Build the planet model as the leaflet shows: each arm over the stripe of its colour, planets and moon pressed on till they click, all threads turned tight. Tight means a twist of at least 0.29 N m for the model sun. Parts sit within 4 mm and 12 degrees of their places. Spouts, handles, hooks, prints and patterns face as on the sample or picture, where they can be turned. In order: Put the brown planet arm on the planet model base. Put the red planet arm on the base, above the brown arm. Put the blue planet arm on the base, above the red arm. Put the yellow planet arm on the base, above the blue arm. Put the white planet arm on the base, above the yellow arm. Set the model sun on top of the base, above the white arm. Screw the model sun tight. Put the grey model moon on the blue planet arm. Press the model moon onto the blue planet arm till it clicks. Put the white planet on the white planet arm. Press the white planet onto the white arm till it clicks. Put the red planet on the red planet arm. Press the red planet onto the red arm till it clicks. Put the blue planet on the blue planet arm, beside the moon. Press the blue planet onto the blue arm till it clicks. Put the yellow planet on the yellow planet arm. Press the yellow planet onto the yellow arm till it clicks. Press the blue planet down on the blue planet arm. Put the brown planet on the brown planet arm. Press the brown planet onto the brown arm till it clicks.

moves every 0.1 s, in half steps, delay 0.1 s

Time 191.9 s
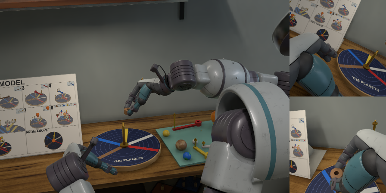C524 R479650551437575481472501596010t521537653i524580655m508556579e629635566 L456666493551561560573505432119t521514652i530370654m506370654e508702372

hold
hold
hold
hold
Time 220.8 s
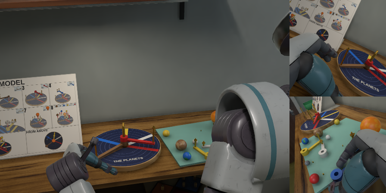C524 R592686558465564432412501547024t522527653i522588655m509554593e734654530 L456666493551561560573505432119t521514652i530370654m506370654e508702372

Rt500503500i501495500
Rt500505500i501494500
Ri501494500
Rt500504500i501494500
Rt500504500i501494500
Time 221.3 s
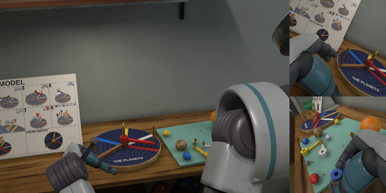C524 R592686558465564432412502547017t522532653i523583655m509554593e734654530 L456666493551561560573505432119t521514652i530370654m506370654e508702372

Ri500494500
Rt500503499i500496499
Rt501512497i502488496m500500497
Rt501521494i503480493m500499496
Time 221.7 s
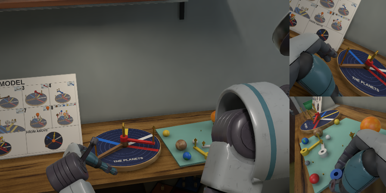C524 R592686558465564432412502547013t522533653i523579655m509554593e734654530 L456666493551561560573505432119t521514652i530370654m506370654e508702372

Rt502523493i504478492m500499496
R502488501t502524493i504478492m500500496
R501468503m500500496e502482508
R491450504m500500496e499476515
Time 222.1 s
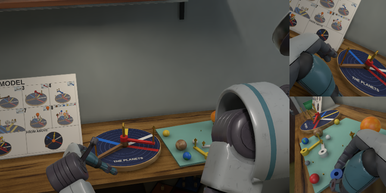C524 R592685558465564432412502547010t521535653i524577655m509554588e735654530 L456666493551561560573505432119t521514652i530370654m506370654e508702372

R471438502500502500500m500500496
R446434498500504500500
R422434496500504500500m500500496
R408438493500504500500
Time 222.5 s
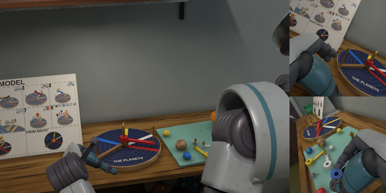C524 R588675558464564432412502548010t521535653i525577655m509554584e731650535 L456666493551561560573505432119t521514652i530370654m506370654e508702372

R404444493500506500500e434488557
R401450493502506501500t504523493m500501498e430484557
R396454493501506503500e422488555
R395462492499508502500
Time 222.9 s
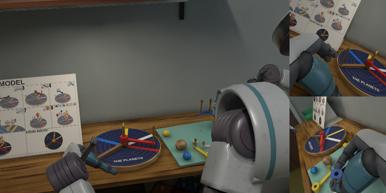C524 R566661557462565434414502551010t521535653i525577655m509554580e717648548 L456666493551561560573505432119t521514652i530370654m506370654e508702372

R393468491500508500500
R392472493502506501500
R390478492502506501500e404488541
R388482491502508501500e405486536
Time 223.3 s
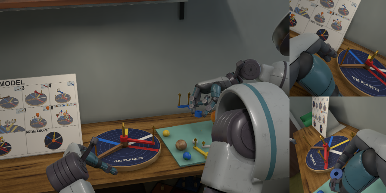C524 R543653556460564435416502554011t522535653i525577655m509555579e697646558 L456666493551561560573505432119t521514652i530370654m506370654e508702372

R388486491502508501500e401488530
R387492493e400492525
R387494493501506503500e398492519
R387500493502508501500
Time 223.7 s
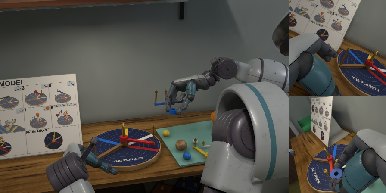C524 R519650554457565437418502558011t522535653i525577655m509555579e675643565 L456666493551561560573505432119t521514652i530370654m506370654e508702372

R387500493502508501500
R388504491502508501500
R390512492500508500500e398494499
R398518494e408500493
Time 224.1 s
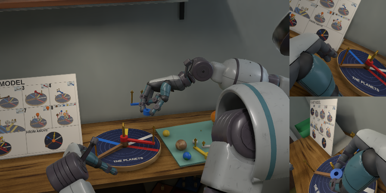C524 R497650552455565439420502561011t522535653i525577655m509555579e652642567 L456666493551561560573505432119t521514652i530370654m506370654e508702372

R411526496501506503500e420506488
R437526498
R472514501502504501500
hold
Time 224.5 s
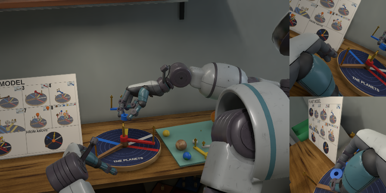C524 R475655551453564440423502563011t522535653i525577655m509555579e635642565 L456666493551561560573505432119t521514652i530370654m506370654e508701372

hold
hold
hold
hold
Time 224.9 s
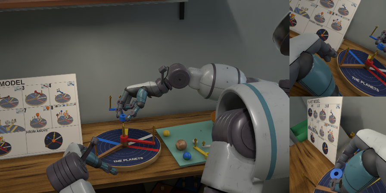C524 R475655551452565441423502564011t522535653i525577655m509555579e635643565 L456666493551561560573505432119t521514652i530370654m506370654e508702372

R499502502
hold
hold
hold
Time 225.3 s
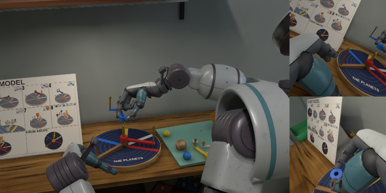C524 R475655551452565441423502564011t522535653i525577655m509555579e635643565 L456666493551561560573505432119t521514652i530370654m506370654e508702372

R498508499507500495500
R498518499512500491500t504523493m500501500
R497528496509500491500
R498536499
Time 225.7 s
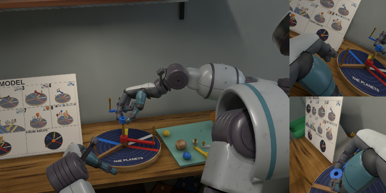C524 R475658551455570444423501564011t522535653i525577655m509555579e634641565 L456666493551561560573505432119t521514652i530370654m506370654e508702372

R500548500
R501558503
R500556500e504526493
R498542499e503518495
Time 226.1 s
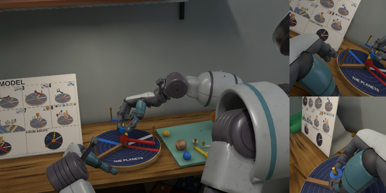C524 R475667551455571445423502564011t523535653i525577655m509556579e634646564 L456666493551561560573505432119t521514652i530370654m506370654e508702372

R500522500e502510496
Re501504498
hold
hold
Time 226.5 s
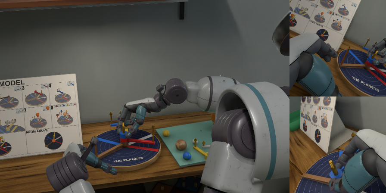C524 R475673551455570445423502564011t523535653i525577655m509556579e634648563 L456666493551561560573505432119t521514652i530370654m506370654e508702372

hold
R498502499t501512497i501489497
Rt499500500i500499500
Rt500499500i500501500
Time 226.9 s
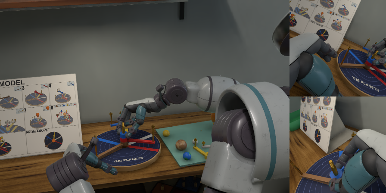C524 R475673551455571445423502564012t523534653i524578655m509556579e634648563 L456666493551561560573505432119t521514652i530370654m506370654e508702372

hold
R500502500t501500500i500501500
R501498503t500499500
R512480516t500496500i499505500m500500501
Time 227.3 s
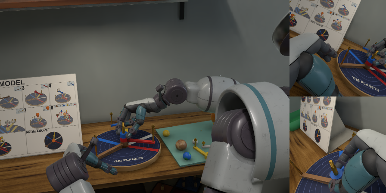C524 R475673551455571445423502564015t523532653i524580655m509556579e634648563 L456666493551561560573505432119t521514652i530370654m506370654e508702372

R525460530499502502500t499493500i498509500m500499506
R532440545494510506500t499495500i499507500m500500507
R531436556489520512500t499499500i499504500m500500507e545492509
R529472568487526516500m500500507e547516501
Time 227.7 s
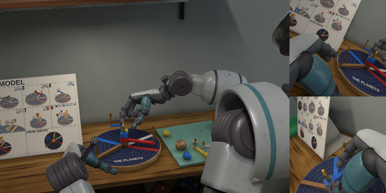C524 R479666557452569445426501567024t522527653i523587655m509555584e638646565 L456666493551561560573505432119t521514652i530370654m506370654e508702372

R525518571487526516500m500499506e543542489
R507544545490518510500
R488542514494508506500m500500502
R477528496
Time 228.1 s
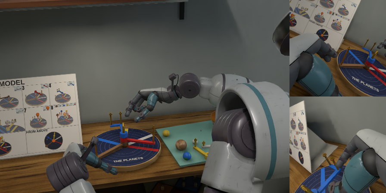C524 R482666570437558449438501579024t522527653i522588655m509554592e646652563 L456666493551561560573505432119t521514652i530370654m506370654e508702372

R476510494
R470502497500494500500
R458502497500486500500
R441500488500478500500
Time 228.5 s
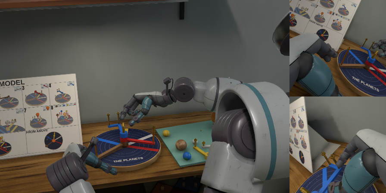C524 R476669569438558447436501577024t522527653i522588655m509554592e641654562 L456666492551561560573505432119t521514652i530370654m506370654e508702372

R432500478501472498500
R438500468501474498500e421490486
R453500465500478500500e437494486
R471500470502484501500e457494490
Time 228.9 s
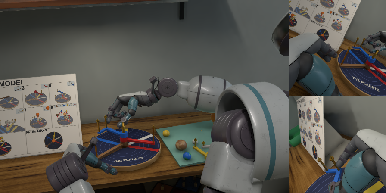C524 R464669563450558436422502563024t522527653i522588655m509554592e625651560 L456666493551561560573505432119t521514652i530370654m506370654e508702372

R480498478501488503500e475488495
R488500484500492500500e487486499
R492500489500496500500e492486502
hold
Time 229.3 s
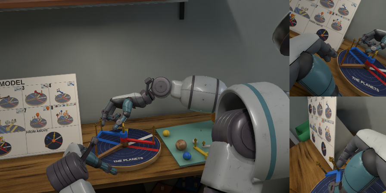C524 R460669559454558432417501556024t522527653i522588655m509554592e618649558 L456666493551561560573505432119t521514652i530370654m506370654e508702372

hold
hold
hold
R515486518e513478514
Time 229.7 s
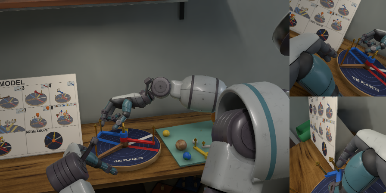C524 R460669558455558432417501556024t522527653i522588655m509554592e618648559 L456666493551561560573505432119t521514652i530370654m506370654e508702372

R535468533501498498500
R560448524504496497500
R578442500505494498500
R593450485506494497500e588470530
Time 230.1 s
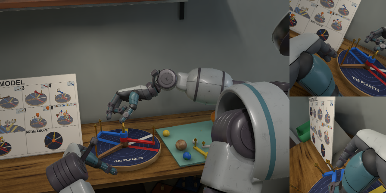C524 R469661562456559432416501555024t522528653i522588655m509554592e624643562 L456666493551561560573505432119t521514652i530370654m506370654e508702372

R602468476505492496500e597474526
R606484474505492496500
R607492472505492496500
R607500472505492496500e600498505
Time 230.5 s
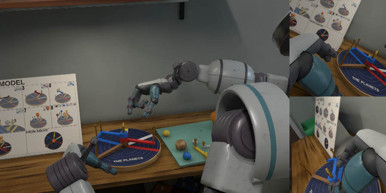C524 R490655558461564434414500551024t522528653i522588655m509554592e645638568 L456666493551561560573505432119t521514652i530370654m506370654e508702372

R608506470505492496500e598498499
R608510470505492496500e597500494
R606516469505490496500e597504490
R606524469505490496500e595506486
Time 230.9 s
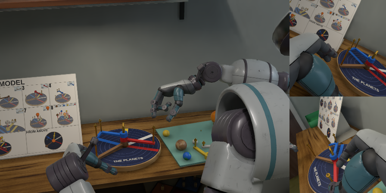C524 R514657552465567435412500548024t522528653i522588655m509554592e667638568 L456666493551561560573505432119t521514652i530370654m506370654e508702372

R603528470505492496500e593508480
R601532469505492496500e591508475
R600538468505492496500e589510471
R596546471505492496500e586512468
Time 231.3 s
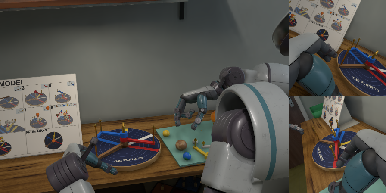C524 R533662546469570436410500544024t522528653i522588655m509554592e687639564 L456666493551561560573505432119t521514652i530370654m506370654e508702372

R589556471505492496500
R570566472505492496500
R547572473505494496500
R523548483
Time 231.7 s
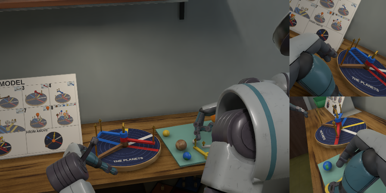C524 R552673540474574438408501539024t522528653i522588655m509554592e704642557 L456666493551561560573506432119t521514652i530370654m506370654e508702372

hold
hold
R500500500
hold
hold
